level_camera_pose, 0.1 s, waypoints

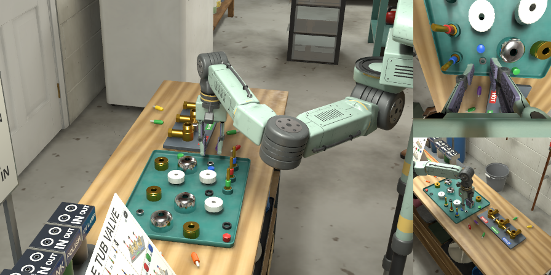R 23 803 1441, 0 100 0, -99 0 12, 32. Camera 869, 1 47 88, 100 -1 0
R506701610500600500401500512032

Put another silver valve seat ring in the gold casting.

R505706610
